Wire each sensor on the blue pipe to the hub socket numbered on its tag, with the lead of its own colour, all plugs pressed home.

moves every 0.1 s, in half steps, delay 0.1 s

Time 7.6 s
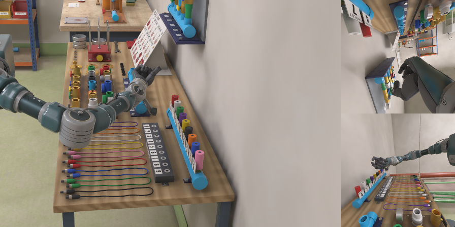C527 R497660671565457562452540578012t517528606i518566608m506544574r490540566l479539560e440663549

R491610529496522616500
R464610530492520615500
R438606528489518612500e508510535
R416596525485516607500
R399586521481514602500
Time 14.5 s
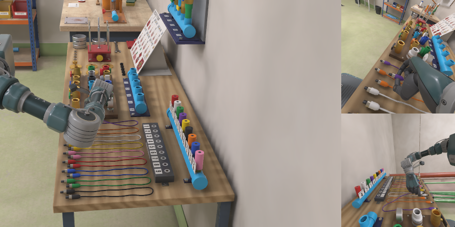C527 R426715660475597497485500599002t517535607i519558609m506546561r490543554l478543549e441667556

R558464443504500463500t504525482i506475480l500499501
R567468438504500463500
R572474434505500466500t503522485i505477483
R573484432504498469500t502518489i504480487m500500499r500501499l500500499
R575488431503498471500t502514492i503484490e464484441
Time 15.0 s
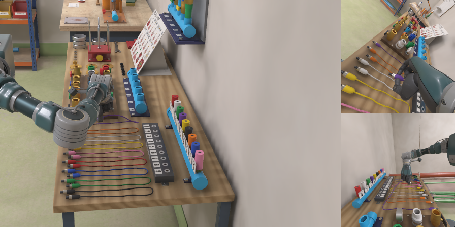C527 R445706644509600502485499599002t517535607i518558609m506546562r490543555l478542551e436658539

R577488430503500473500e463480443
R577488430503500473500m500500501r500500501l501500501
R577490430503500471500
R577490430503500471500
R575490431505500473500
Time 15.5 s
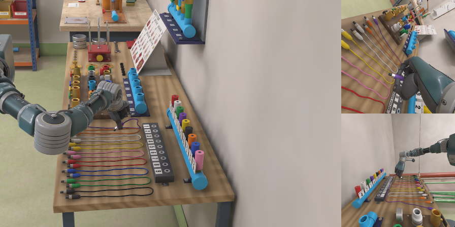C527 R467703625534594506484500599002t518535607i519558609m506546562r490544556l478542551e426655524

R575490431505500473500
R577490430503500471500
R578488432503500471500
R576490433503500473500
R577490430505500471500
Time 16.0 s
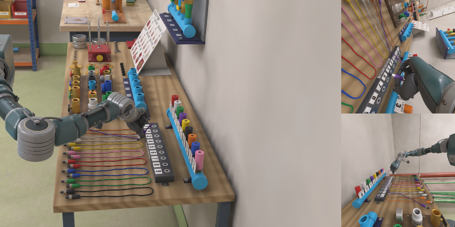C527 R490700607556582510484499599002t518535607i519558609m506546562r490544556l478542551e418655516

R575492431505500471500e486506490
R572498432504500469500
R565508439503500467500
R537536460504500465500
R509562482505500466500
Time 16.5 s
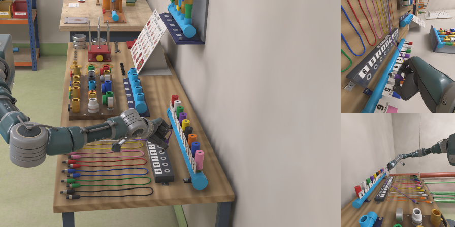C527 R511699589576564513483499599002t518535607i519558609m506546562r490544556l478542551e413658513

R494568494502500476500t502517490i503482488m500499500r500499500
R494558500t502514492i503485490
R497534503
hold
hold
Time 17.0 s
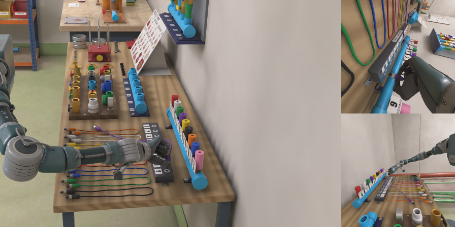C527 R513713586585550515483499599001t518535607i518558609m506545563r490543556l478542551e409669513

hold
hold
R497498503
R498496505
hold
R497496503
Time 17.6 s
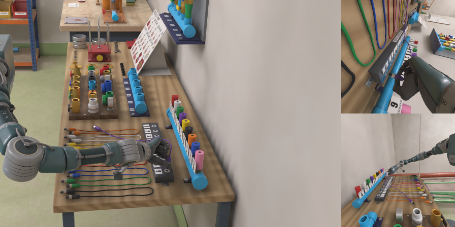C527 R513713586585550515483499599001t518535607i518558609m506545562r490543556l478542551e409669513

hold
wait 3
R496506501
R494512500
R494512500
R496508501
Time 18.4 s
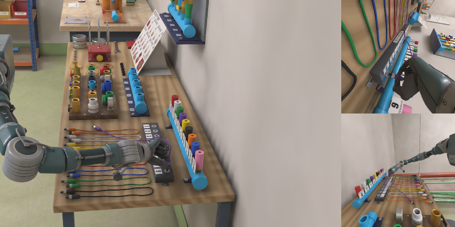C527 R512714586585550515483499599001t518535607i518558609m506545562r490543556l478542551e409670513

R499504504
R502502506
R505500507t501516491i504483489
R505500507t501515492i503485490e508500506
R499502503e505498502
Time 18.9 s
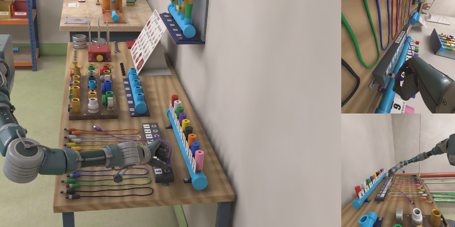C527 R513715587585550515483499599002t518534607i518558609m506545562r490543556l478542551e409671514

R496502499
R493504498t502516491i503483489
Rt502519489i503481487
Rt503521486i504478484
Rt504524484i506476482
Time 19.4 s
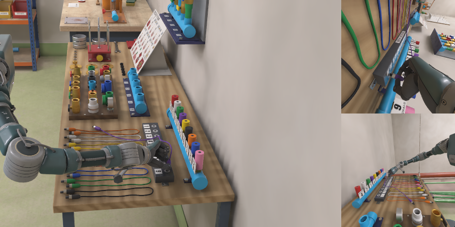C527 R512716587585550515483499599001t517535607i518558609m506545562r490543556l478542551e409670514

Rt505527480i507473478
R492504501t505528478i507473476
R489506500
R490510501t505528479i507472476
R492512501
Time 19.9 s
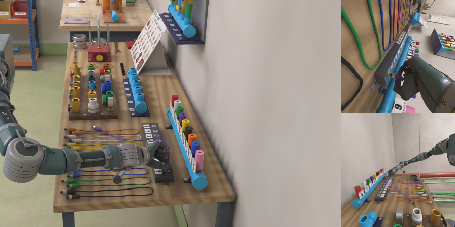C527 R512716586585550515483499599001t517535606i518558609m506545562r490543556l478542551e409670514

R494518500
R495526498
R494532496
R492534496
R492534494
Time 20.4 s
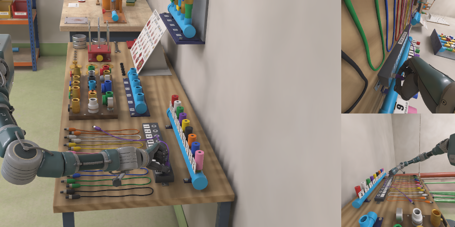C527 R512718586586549515484499599001t515537606i518559609m506545562r490543556l478542551e408673514

R492532494
R494530496
R497526497
R499510503
R498496507
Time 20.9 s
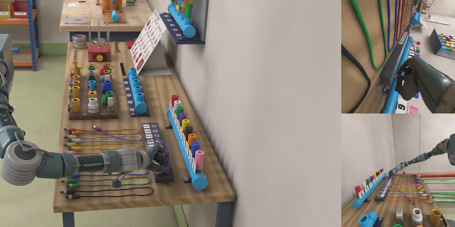C527 R512719586586549515484498599000t513538605i518561609m506545562r490543556l478542551e408674515

R498494507
hold
R495496504
hold
Rt505520486i505476483
R497496503t502508496i502491496
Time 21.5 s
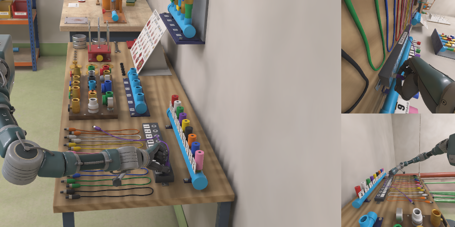C527 R512719586585550515484499599000t515537605i518560609m506545562r490543556l478542551e408672514

R497494503t500499500i500501500
hold
Rt500499500i499503500
Rt499498500i499503500
Rt500495499i499505499m500500502r500499501l500499501
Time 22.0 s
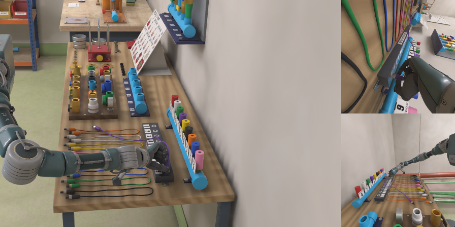C527 R512718586585550515483499599004t515535606i518562610m506545562r490543556l478542551e408672514

Rt501492501i499505499m500499506r500500503
Rt502494501i500503499m500498507r500499504l501498505
Rt502498501m500499507r500498507l501499503
R489494500i500499499m500500506l501499506
R474486499r500499505
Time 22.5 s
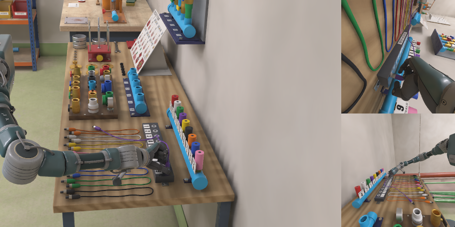C527 R512718586585550515483499599012t517527607i517567608m506543571r490541562l479540555e408672514

R456476494r500500502l500499504
R442462493m500500501r500500502
R438452492e461448463
R439446494e460444465
R446450496e462452471
